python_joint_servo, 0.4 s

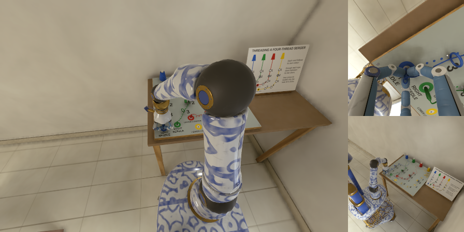R joints -14 15 11 119 -4 45 87, 410 156 793, 1 1 -100, 50 -87 0, 5, tips 0 -11 132, 10 5 133, -9 4 133. Torso joints 367. Base. Head -6 51. Camera 15 143 1385, 62 -7 -78, -11 -99 0
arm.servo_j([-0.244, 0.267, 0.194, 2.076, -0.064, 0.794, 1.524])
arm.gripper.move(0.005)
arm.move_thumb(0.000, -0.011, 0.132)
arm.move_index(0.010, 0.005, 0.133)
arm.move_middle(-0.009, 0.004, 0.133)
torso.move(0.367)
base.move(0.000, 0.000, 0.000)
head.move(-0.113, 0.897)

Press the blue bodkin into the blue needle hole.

arm.servo_j([-0.243, 0.259, 0.195, 2.074, -0.061, 0.802, 1.521])
arm.gripper.move(0.000)
arm.move_thumb(0.000, -0.001, 0.127)
arm.move_index(-0.003, -0.001, 0.123)
arm.move_middle(0.004, -0.002, 0.123)
head.move(-0.111, 0.897)
